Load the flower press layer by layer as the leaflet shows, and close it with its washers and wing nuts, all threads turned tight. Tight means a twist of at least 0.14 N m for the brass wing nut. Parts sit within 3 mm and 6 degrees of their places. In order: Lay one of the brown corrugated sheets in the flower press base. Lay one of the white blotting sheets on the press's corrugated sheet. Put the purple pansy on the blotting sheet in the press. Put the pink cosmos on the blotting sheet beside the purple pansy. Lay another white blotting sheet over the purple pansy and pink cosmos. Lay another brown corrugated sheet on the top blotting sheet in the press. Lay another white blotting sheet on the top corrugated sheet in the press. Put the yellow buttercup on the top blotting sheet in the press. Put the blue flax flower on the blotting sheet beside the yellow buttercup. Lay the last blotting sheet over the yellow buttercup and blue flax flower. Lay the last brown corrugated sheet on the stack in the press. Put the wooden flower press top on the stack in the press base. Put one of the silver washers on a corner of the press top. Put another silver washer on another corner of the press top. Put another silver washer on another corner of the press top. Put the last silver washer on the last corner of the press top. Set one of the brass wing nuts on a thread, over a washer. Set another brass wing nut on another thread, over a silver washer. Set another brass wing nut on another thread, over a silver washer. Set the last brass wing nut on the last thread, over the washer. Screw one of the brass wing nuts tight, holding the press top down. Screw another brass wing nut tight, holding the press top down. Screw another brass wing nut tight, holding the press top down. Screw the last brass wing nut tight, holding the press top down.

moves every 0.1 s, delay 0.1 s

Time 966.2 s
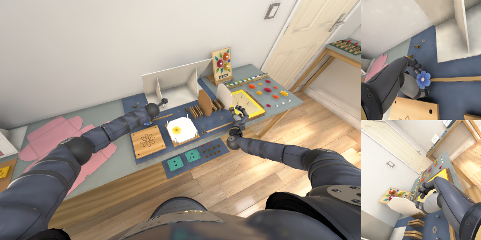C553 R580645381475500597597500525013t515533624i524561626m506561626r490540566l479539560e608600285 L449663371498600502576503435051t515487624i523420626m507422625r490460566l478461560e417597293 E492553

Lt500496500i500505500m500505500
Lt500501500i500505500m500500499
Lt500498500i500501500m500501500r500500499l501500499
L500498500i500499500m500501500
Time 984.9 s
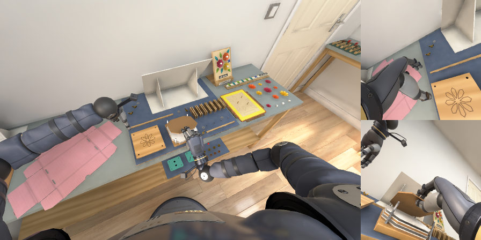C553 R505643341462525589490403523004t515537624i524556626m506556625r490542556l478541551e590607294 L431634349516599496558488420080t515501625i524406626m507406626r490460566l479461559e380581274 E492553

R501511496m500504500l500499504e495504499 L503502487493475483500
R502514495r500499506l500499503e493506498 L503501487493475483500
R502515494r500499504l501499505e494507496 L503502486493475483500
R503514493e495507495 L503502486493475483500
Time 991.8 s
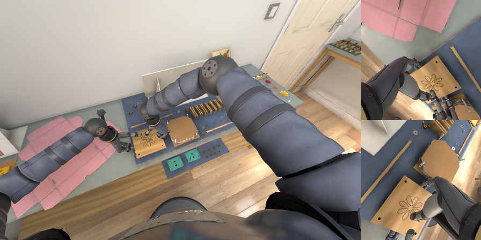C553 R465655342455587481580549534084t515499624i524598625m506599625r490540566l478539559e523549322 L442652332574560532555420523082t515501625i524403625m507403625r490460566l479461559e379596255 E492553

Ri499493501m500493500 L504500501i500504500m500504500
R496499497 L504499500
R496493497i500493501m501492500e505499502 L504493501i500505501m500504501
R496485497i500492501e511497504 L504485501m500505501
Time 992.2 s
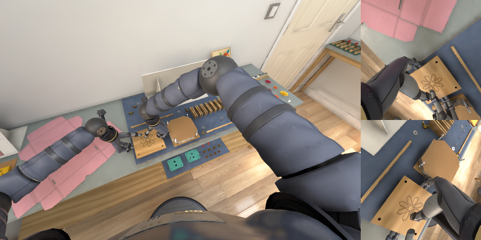C553 R465655342455587481580549534084t515499624i524597625m506598625r490540566l478539559e523549322 L442652332573560531555420524082t515501625i524403624m506403625r490460566l479461559e379596255 E492553

R497476498i500491501m500491500e515496506 L504475501i500506501
R498470498m500491501e520492506 L506469501i500507501m500507501
R505468500i499491501e526494508 L513466505
R514471504m500491501e533495508 L522469508i500507501m500507501
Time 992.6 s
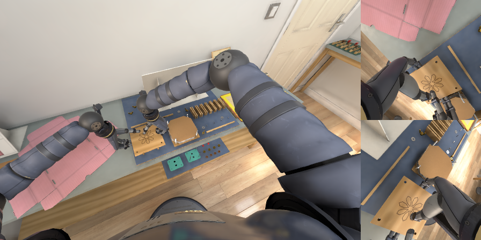C553 R466645342455587481581548534082t515499624i524596625m507596625r490540566l478539559e530547324 L442642332573560532555420524082t515501625i524404625m507403625r490460566l479461559e378593256 E492553

R525482509e539503508 L534480513m499508501e515506525
R533493512e544511508 L543492516i499508502e523510529
R537498513i499492502m500491500e544512505 L547497518i499508501e528511530
R538501512i499491502 L548500516m500508500e530513529
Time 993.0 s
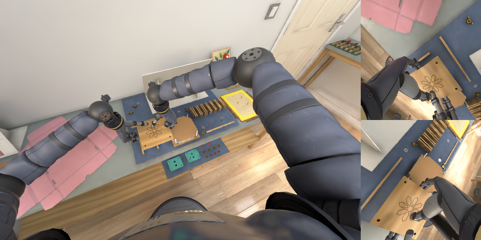C553 R478638347455588481581548534081t515499624i524595625m507596625r490540566l478539559e546547328 L455635337573561531556420524081t515501625i524404625m506404626r490460566l479461559e383594265 E492553

R536499512 L547499516i500508501
R536499512m500490500 L546498516
R536500512 L547499516m500507500
R535501512 L546499517
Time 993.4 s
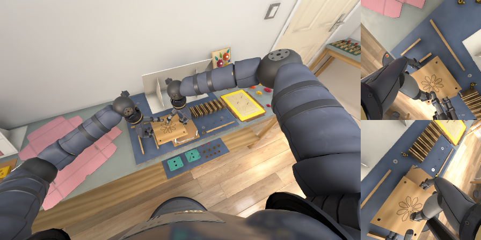C553 R498638355455588481581548534081t515499624i524595626m507595625r490540566l478539559e566548328 L474636345573561531556420524080t515501625i524405625m506406625r490460566l479461559e399600280 E492553

R530503510i499490501 L541502515
R523505508i499490500e519500496 L535504512
R514507505e509500498 L526505509
R507507502m499490499e505502499 L518505506
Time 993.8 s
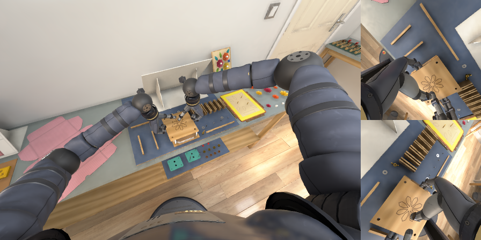C553 R510640359455587481581549534081t515499624i524595625m507595625r490540566l478539559e573548326 L486638349573561531556421524080t515501625i524405625m506406625r490460566l479461559e408601285 E492553

R500504499 L512503503
R496501498 L508500502m500507501
Rm500491500
hold
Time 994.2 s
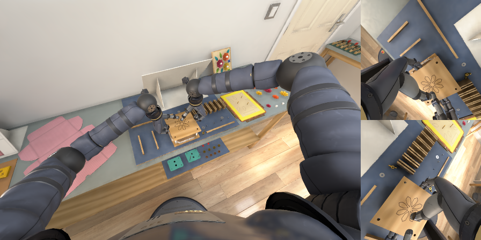C553 R512642360455588481581548534080t515499624i523594625m506594625r490540566l478539559e575549326 L488639350573561531556421524080t515501625i524405625m506405625r490460566l479461559e411602287 E492553

Li500508501
R495500497
R495502496500499504500i499491501m501492500 L508499500502499499500
R495504496500498505500 L508500499502499500500i500508500
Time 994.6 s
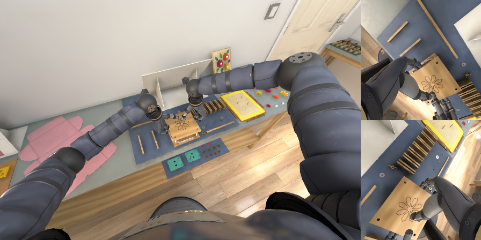C553 R512642360455587482581549534080t515499624i523594625m506594625r490540566l478539559e575549326 L488639350573561532556421524080t515501625i524406626m507405625r490460566l479461559e412602287 E492553

R495505496m501492501 L508502499
R494506497i500491502 L507504500
R494508497 L506506501i499507501m499508500
R494508496 L505507501
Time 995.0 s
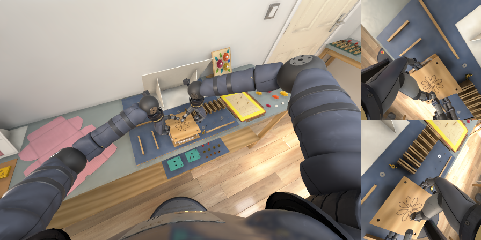C553 R512645360453586481579550535081t515499624i524595626m507595626r490540566l478539559e576551326 L489642350571562533557422524080t515501625i524406625m506406625r490460566l479461559e412603286 E492553

R494508496i499490501 L506507501m499507500
R494508497 L506506501
R494508497m500490500 L506506501
R494506497 L506505501e501501500
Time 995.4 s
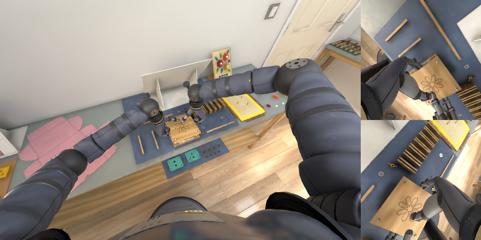C553 R513648360453586481579550535081t515499624i524595626m507595626r490540566l478539559e575553326 L489645350571562533557422524079t515501625i523406625m506406625r490460566l479461559e413603286 E492553

R494503497i499490500m499490499
Lm500506501
hold
R493500496m500492500
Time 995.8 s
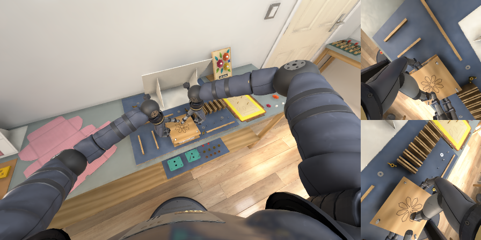C553 R513649360453586481579550535079t515499624i524593625m506593625r490540566l478539559e575554326 L489646350571562533557422524080t515501625i523406625m506406625r490460566l479461559e412603286 E492553

Li500507501
hold
Li500507501
R496500498i499492501 L503498500
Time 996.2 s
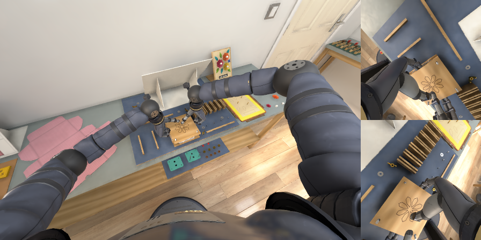C553 R513649360453587482579550535079t515499624i524593625m506594625r490540566l478539559e575554326 L489646350571562533557422524080t515501625i524406625m506405625r490460566l479461559e412603286 E492553

R500499499m500493500 L500498499
R504494501 L496494497m500506500
R507486502500499501500 L493487495
R509473501502495500500i500497500m500498500 L490475492502503501500i500502501m501502500
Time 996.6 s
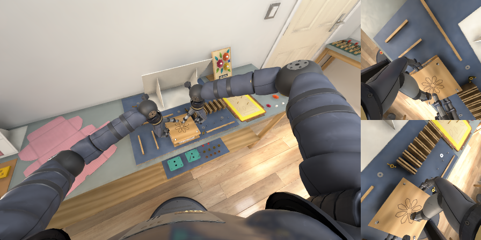C553 R514648360452586481578551535074t515499624i523588626m506588625r490540566l478539559e577553325 L487644349572561533556421524075t515501625i523411626m506410626r490460566l479461559e411603285 E492553

R511463498504489499500i501504500m500504500e517472494 L489466489503508504500i500497500m500497500
R511466495507481497500i501507499m500507500 L488472483505516507500i500494499m500495500
R512476492509474495500i501507499 L485485477507524510500m500495500
R512482491510470495500 L482492479509527512500e476483496
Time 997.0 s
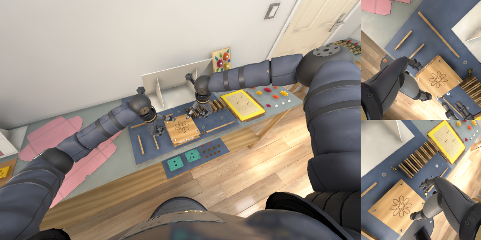C553 R519634359459589479570545555078t515499624i524592626m506592625r490540566l478539559e583544323 L482633342572565524565424509078t515501625i523408626m506408626r490460566l479461559e404599285 E492553

R512483490511469495500 L479493484509527513500
R512483489511469495500e527492486 L477492490509528513500
R513483489511469495500e530498484 L476492495509528513500
R513483490511469495500e528494483 L475493498509527512500
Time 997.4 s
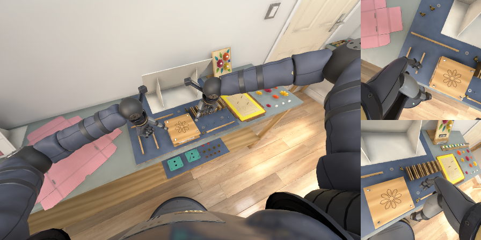C553 R525627355477595479540529587080t515499624i524594625m506594625r490540566l478539559e593538319 L473630336565576505574439470080t515501625i523406625m506406626r490460566l479461559e395591283 E492553

R513483490511469495500e528495481 L474493499509527512500
R513483489511470495500e531502478 L473493499509528513500
R513484489511470496500 L474493499509528513500
R513492489510472496500e531509475 L474492499509527513500
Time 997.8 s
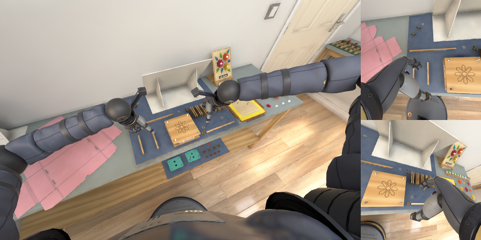C553 R531620351492599488497512599080t515499624i524594625m506594625r490540566l478539559e605537310 L461628335549587493563459434080t515501625i523406625m506406626r490460566l479461559e386584279 E492553

R513501489509475496500e526513477 L474492499509527513500
R512507491507481497500 L474493498509527512500
R508508493505487498500 L474494498509527512500
R504506496502493499500 L474494498509528513500
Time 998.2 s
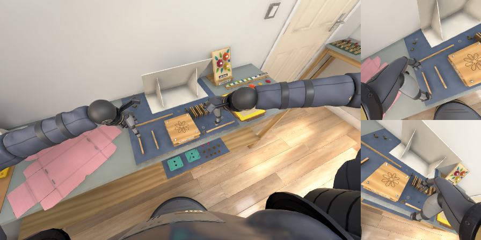C553 R536620347499600499465500594080t515499624i524594625m506594625r490540566l478539559e616541301 L448625334528596490537480409080t515501625i523406625m506406626r490460566l479461559e377576273 E492553

L474494498509527513500
L477494498508525511500
L480495497507522510500e487485479
R500500500 L485496497506517508500e490487483
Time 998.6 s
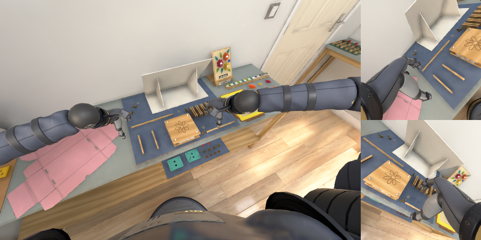C553 R537621347500600500461500592080t515499624i524594625m506594625r490540566l478539559e618542299 L437622333507600495502495400080t515501625i523406625m506406626r490460566l479461559e370570263 E492553

L489497499504511505500
L494499500502505502500
hold
L500500500500500500500
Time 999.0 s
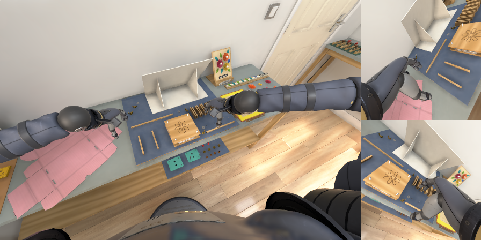C553 R537622347500600500461500592080t515499624i524594625m506594625r490540566l478539559e618542299 L433622333500600500488500401080t515501625i523406625m506406626r490460566l479461559e367566258 E492553

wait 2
Lt500501500i499498500m500504499
R500500500 Lt500504500i497494500m499520492
Lt500508499i494491499m499542474
Lt500509498i493492498m500542458
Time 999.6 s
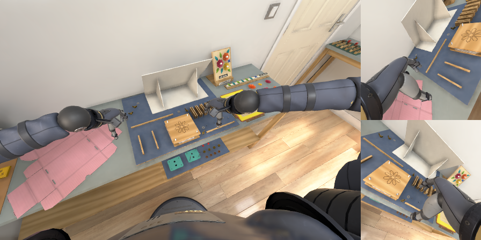C553 R537622347500600500461500592080t515499624i524594625m506594625r490540566l478539559e618542299 L433622333500600500488500401075t515505624i520399625m507431615r490460566l479461559e367566258 E492553

Lt500507499i496495499m499526464
Lm500508481
Li499499500m501502491
Lm501501494
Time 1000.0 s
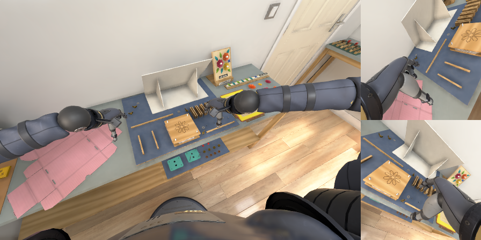C553 R537622347500600500461500592080t515499624i524594625m506594625r490540566l478539559e618542299 L433622333500600500488500401072t515512623i516394624m505456580r490460566l479461559e367566258 E492553

Lm501500496
Lm500500498
Rt500498500i498502500m500491499
Rt500494500i495507500m499473489
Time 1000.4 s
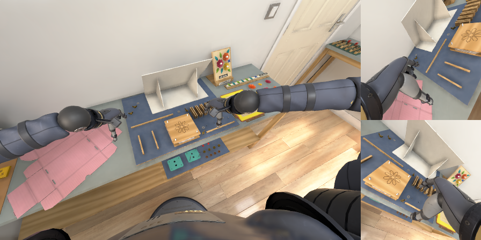C553 R537622347500600500461500592080t515499624i524594625m506594625r490540566l478539559e618542299 L433622333500600500488500401071t515512623i516394624m506456575r490460566l479461559e367566258 E492553

Rt500491499i493509499m499456468
Rt500491499i493508499m500462455
Ri496504499m501481464
hold
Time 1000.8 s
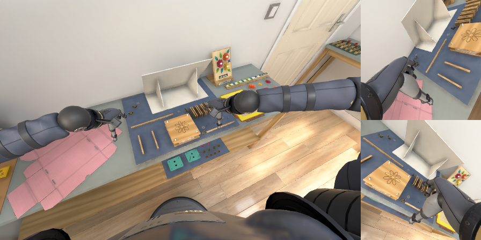C553 R537622347500600500461500592072t515489623i516606624m505545585r490540566l478539559e618542299 L433622333500600500488500401071t515512623i516394624m506457574r490460566l479461559e367566258 E492553

Rm501499494
hold
B502500499
B512500493
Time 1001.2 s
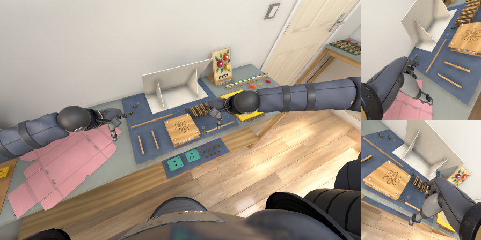C553 R537622347500600500461500592072t515488623i515605624m506543574r490540566l478539559e618542299 L433622333500600500488500401071t515512623i516394624m506457574r490460566l479461559e367566258 E492553

B527500483
B539499476
B541499474
R501503504 B533499480
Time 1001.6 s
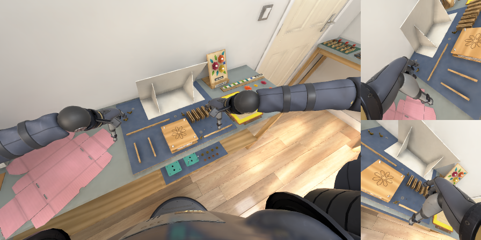C553 R537621347500600500462500592072t515488623i515605624m507543574r490540566l478539559e617542299 L433622333500600500488500401071t515512623i516394624m506457574r490460566l479461559e367566254 E492553

R501499498 B518500490
hold
hold
hold
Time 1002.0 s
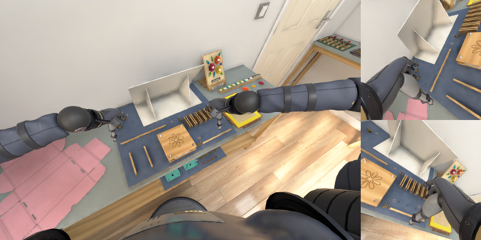C553 R537622345500600499461501592072t515488623i515605624m507543574r490540566l478539559e618542296 L433622332500600499488499401071t515512623i516394624m506457574r490460566l479461559e367566255 E492553

hold
hold
hold
hold
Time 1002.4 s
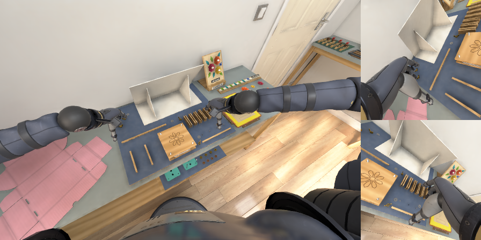C553 R537622346500600500462500592072t515488623i515605624m507543574r490540566l478539559e618542298 L433622332500600500488500401071t515512623i516394624m506457574r490460566l479461559e367566256 E492553

hold
hold
hold
R500505502e500504500 L500505502e500504500
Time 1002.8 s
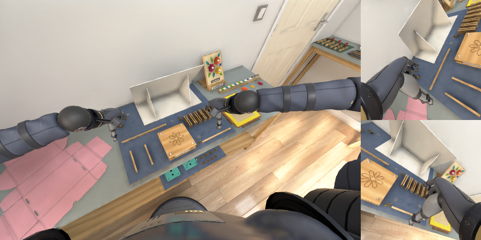C553 R537621347500600500461500592072t515488623i515605624m507543574r490540566l478539559e618542300 L433621333500600500488500401071t515512623i516394624m506457574r490460566l479461559e367567258 E492553

R500512501e500512500 L500512501e500512500
R500519499e500519500 L500519499e500519500
R500522499e500522500 L500522499e500522500
R500522500e500522500 L500522500e500522500
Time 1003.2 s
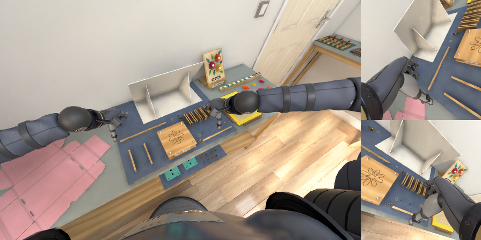C553 R537622347500600500461500592072t515488623i515605624m507543574r490540566l478539559e618541299 L433622333500600500488500401071t515512623i516394624m506457574r490460566l479461559e367565258 E492553

R500517501e500518500 L500517501e500518500
R500509501e500510500 L500508501e500510500
hold
R500499499 L500500499
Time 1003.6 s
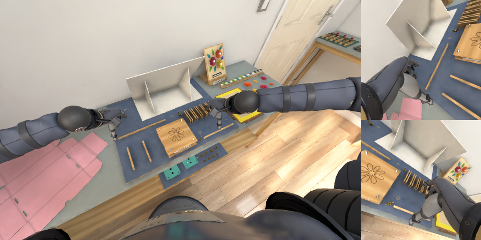C553 R537622347500600500461500592072t515488623i515605624m507543574r490540566l478539559e618542299 L433622333500600500488500401071t515512623i516394624m506457574r490460566l479461559e367567257 E492553

hold
hold
R499498500500496500500t500507502i500498501e503502497 L499502504500502501500t500494502i500502501
R498496500501491500500t500515502i500490502e504505495 L498503508501504501500t500485501i499510501
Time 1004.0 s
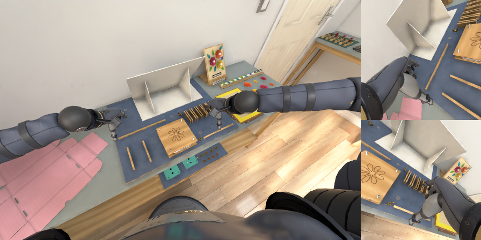C553 R537621347500600500459500591070t515489623i515605624m507543574r490540566l478539559e618542299 L433622334500600500487500401070t515511623i516395624m506457574r490460566l479461559e367567258 E492553

R497494500501487500500t501515500i500489501e505503494 L497503510501505502500t500485500i499511501
R496495499501483500500t500510497i500488498e504497495 L497503510502506502500t500490498i500512499
R496497499502480500500t500507493i500489492e502497496 L495505514502507502500t500493493i500513489
R496500499502478500500t500510486i500486483e503501496 L493507518502509503500t501490486i501514482
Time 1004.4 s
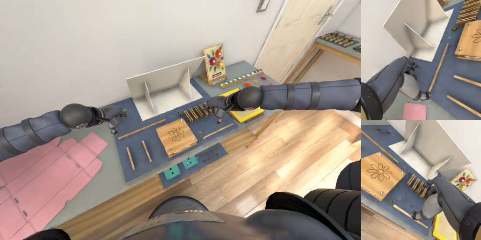C553 R536620347500600502442499581047t515505623i515590624m507543574r490540566l478539559e619543297 L432623338497600502479502402047t515495623i515410624m506457574r490460566l479461559e367567259 E492553

R496504499501476500500t501510485i501489485e502503498 L493507521503510504500t501490485i501511485
R496508500501474500500t501511489i501490491e499503502 L493508523503511504500t501489489i501510493
R496509500502474500500t500505497i500501501e496505505 L493508524503512504500t500495497i500499500
R496510500503474500500t500504498i501496499m500500499r500500499l501500499e498509504 L492508525503512504500t500499499i500499500m500500499r500500499l500500499
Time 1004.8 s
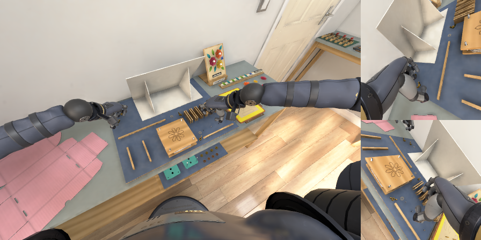C553 R534621347499600503417497556026t516518607i516575608m507543574r490540566l478539559e620543297 L428627347492600506464503407025t516482607i516426608m506457574r490460566l479461559e369567262 E492553

R496511500503474500500t501504499i501495499m499500500r500501500l501500500e497513505 L491509525503513504500t500496499i500504500m500499500r500499500l501500500
R496511500502474500500i500499498e494514508 L491510526503513504500i501506500m500500501l500500501
R496510499502474500500i500498500m500500501r500500501e493514509 L491509527504513504500i501505500m500500501r500500501l500500501
R496510499502473501500t500501500i500498500e492515509 L491509526504513505500
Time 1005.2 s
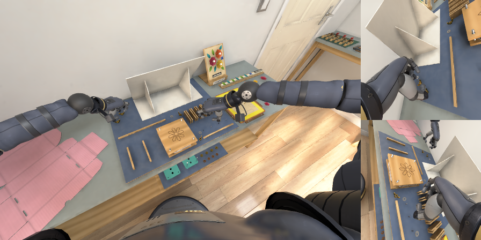C553 R532626347497600506402496521021t517523606i517573607m506543574r490541566l479539559e618548299 L425630359488599512447504415020t516478607i517429608m506456575r490459566l479461560e372568268 E492553

R496511499502473501500t499498500i500499500 L491510526504513505500
R495510499502474500500t500501499i501496499m500500499r500500499l500500499 L491509526503514505500t500501500
R496510500502474500500t500501500i500499500m500500499r500500499l500500501 L490509526503514505500t500503500i500501499m500500499r500500499l501500499
R496510500502474500500t500502500i500497500l500500499 L490510526504513504500t501501500i500500499l501500500
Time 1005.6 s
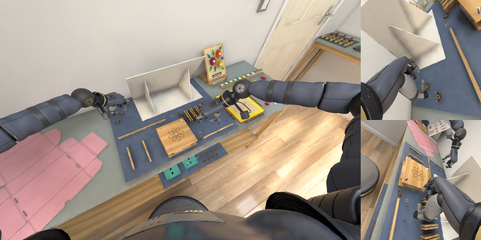C553 R530630346494600507402495482018t517523606i517569607m506543574r490540566l479539559e614554304 L421634370485597520431504428019t516478606i517430608m506456575r490460566l478461560e376569274 E492553

R496511500502474500500t500500501i500501501r500500501l500500501e482510515 L491511525504513504500t500499500i500501500l500500499
R496511500503474500500m500500501e480508516 L491510524503513505500t500499500i500501500m500500499r500500499l500500499
R496511500503474500500e480507515 L492510523503512505500t500499500m500500501r500500501l500500501
R496510499502474500500e479507515 L493512520503511504500t500499500i500499500m500500501r500500501l500500501
